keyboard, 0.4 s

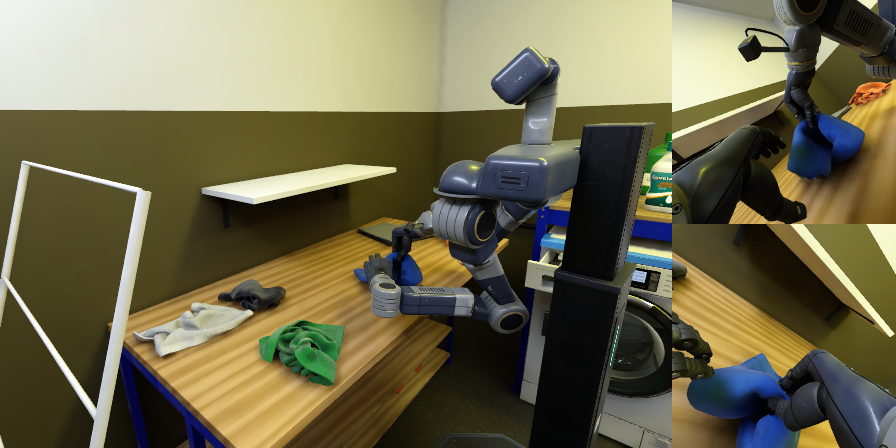R 195 432 1105, -15 97 21, -55 -26 79, 0, tips 23 33 123, 22 52 126, 3 46 125, -11 42 119, -28 49 109. L 125 459 982, 1 67 74, -1 74 -67, 80, tips 15 1 124, 21 -94 125, 4 -94 125, -13 -95 122, -27 -95 107. Base. Camera 1354, -1 28 96, 100 3 0

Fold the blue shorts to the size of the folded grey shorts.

R> x1 L> d3 f10 w46
